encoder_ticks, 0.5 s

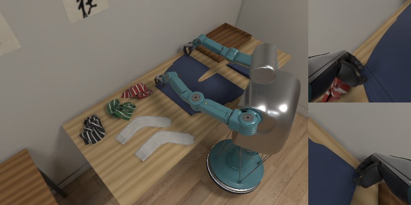R joints 79 28 -29 36 31 -59 10, 745 -447 30, 2 -1 -100, 96 -29 2, 17, tips 15 31 124, 21 63 125, 4 63 125. L joints 90 -6 -75 29 54 -46 23, 754 2 31, 9 -3 -100, -95 29 -9, 25, tips 14 -27 124, 22 -67 126, 4 -66 126. Torso joints 190. Base. Camera 183 984 1223, 34 -53 -78, -85 -52 -2
2946,2370,1723,2455,2401,1382,2167,17,15,31,124,21,63,125,4,63,125,3076,1983,1200,2376,2659,1523,2313,25,14,-27,124,22,-67,126,4,-66,126,190,0,0,2048

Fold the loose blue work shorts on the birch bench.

2928,2383,1727,2499,2404,1358,2182,31,15,23,124,21,71,125,4,71,125,3084,1975,1207,2362,2673,1501,2295,36,15,-20,124,21,-74,125,4,-74,125,190,0,0,2048
